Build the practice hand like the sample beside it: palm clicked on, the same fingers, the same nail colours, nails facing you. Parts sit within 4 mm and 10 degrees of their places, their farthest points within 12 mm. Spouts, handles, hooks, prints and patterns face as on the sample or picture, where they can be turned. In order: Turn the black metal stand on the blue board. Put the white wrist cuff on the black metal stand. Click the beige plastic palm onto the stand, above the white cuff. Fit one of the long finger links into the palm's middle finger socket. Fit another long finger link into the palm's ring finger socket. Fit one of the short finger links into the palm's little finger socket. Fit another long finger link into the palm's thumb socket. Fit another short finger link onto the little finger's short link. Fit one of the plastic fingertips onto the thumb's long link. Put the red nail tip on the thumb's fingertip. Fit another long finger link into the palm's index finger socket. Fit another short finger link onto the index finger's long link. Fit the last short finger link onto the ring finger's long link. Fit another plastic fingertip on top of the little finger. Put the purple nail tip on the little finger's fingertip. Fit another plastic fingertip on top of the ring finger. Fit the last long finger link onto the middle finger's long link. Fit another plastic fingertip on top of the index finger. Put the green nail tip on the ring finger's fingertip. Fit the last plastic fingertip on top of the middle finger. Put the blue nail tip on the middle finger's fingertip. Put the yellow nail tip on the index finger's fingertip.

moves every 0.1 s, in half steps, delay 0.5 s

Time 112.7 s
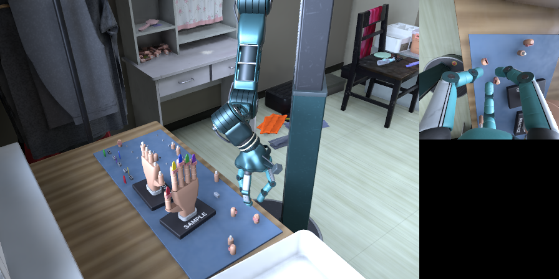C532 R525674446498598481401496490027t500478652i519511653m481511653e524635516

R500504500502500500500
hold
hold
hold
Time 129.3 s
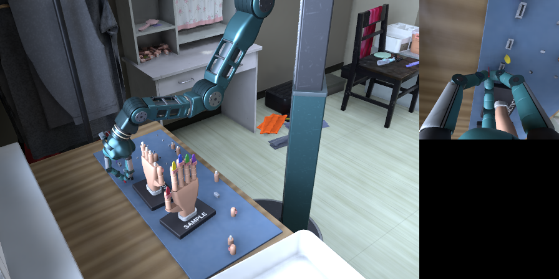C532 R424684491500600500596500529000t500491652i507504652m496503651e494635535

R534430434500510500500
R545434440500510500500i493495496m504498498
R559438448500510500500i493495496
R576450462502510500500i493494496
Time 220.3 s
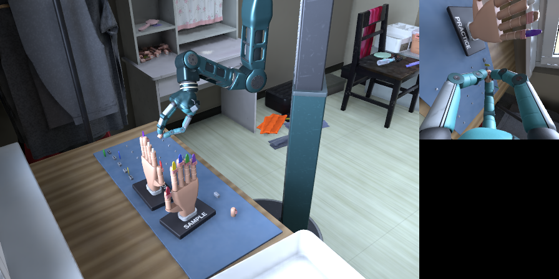C532 R458654510438564455422442525010t500487651i510506651m488507652e534634565

R506472468541456543500
R504474469543456542500
R501476465545456542500
R499480464547456540500m526484481
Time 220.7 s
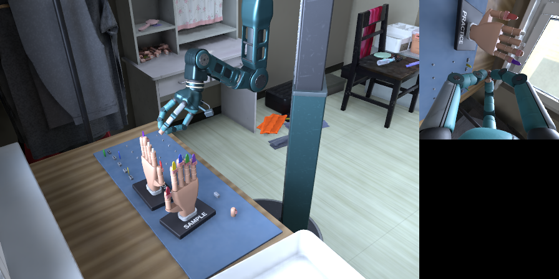C532 R460647504435554447447417482010t500487651i510506651m488507652e535634566

R497480464550458535500
R495484462551456533500m526484481
R490486461554454528500m526484481
R489488464555454522500m526484481
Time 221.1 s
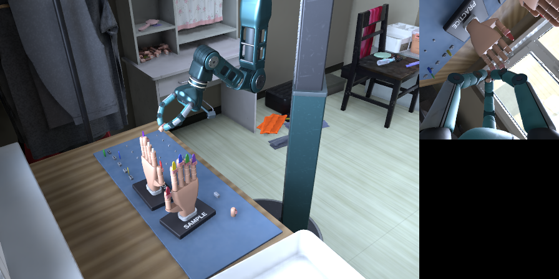C532 R462641497437550441487418444010t500487651i510506651m488507652e533634563

R489490464556454515500m526484481
R487492464557454509500m526484481
R487492466557452501500m526484481
R489492467558450495500m526484481
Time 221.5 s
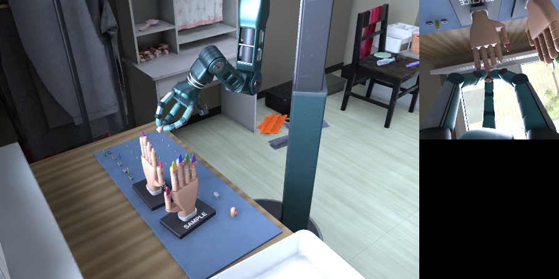C532 R461637488444558441534451420010t500487651i510506651m488507652e527632553

R488494470556454487500i476486483m526483481
R488496472555458477500m526483481
R491496475550464474500m526483481
R491498477544470473500m525483481
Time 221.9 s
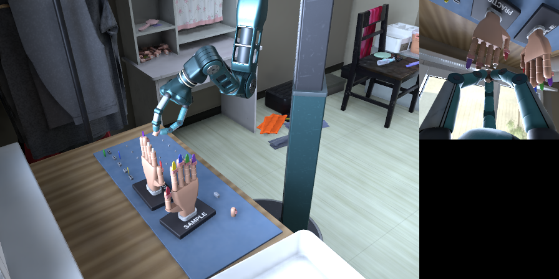C532 R459635481457576452565489425010t500487651i510506651m488507652e520628539

R492504481532476477500m525483481
R495508487523480483500m525483481
R498510492514486489500m525483481
R499510496507492495500m525483480
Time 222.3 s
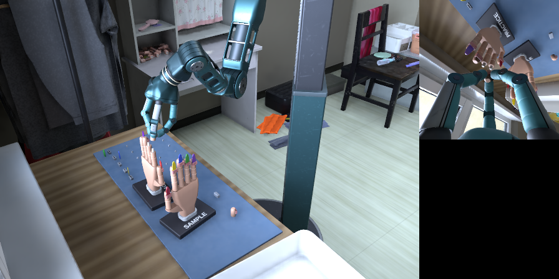C532 R457635475477594473585505447010t500487651i510506651m488507652e512621527

R500508500502496498500m525483480
Rm525483480
R500500500500500500500m525483481
Rm525483481
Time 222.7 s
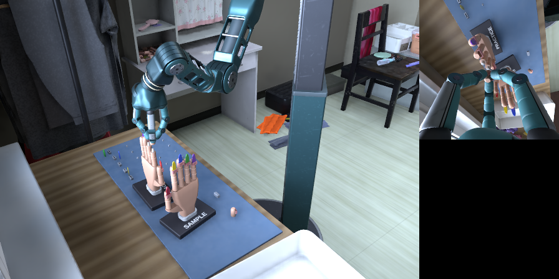C532 R456636472497600497594502465010t500487651i510506651m488507652e505611516

R500500500m525483481
Rm525483480
Rm525483480
Rm525483481
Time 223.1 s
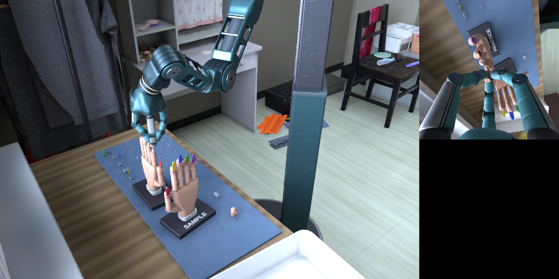C532 R456637471500600500595500469010t500487652i510506651m488507652e504610515

Rm525483481
R498502500500504500500m525483480
R494504501500506500500m525483480
R496506501m525483480
R498506500m525483480
R500508502m525483480
R500510502m525483480
R500516500t499521488m525483480
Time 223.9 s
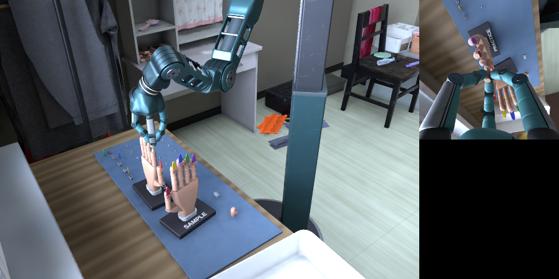C532 R455638471500600500594500467010t500487652i510506651m488507651e503610515

R500518500m525483480
R500514502t499521488m525483481
Rt499521488m525483481
Rt499521488m525483481
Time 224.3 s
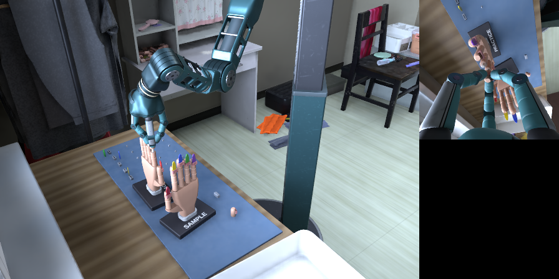C532 R455639472500600500594500467010t500487652i510506651m488507651e504610516

R500504500t499521488m525483481
Rt499521488m525483481
Rt499521488m525483481
Rt499521488m525483481
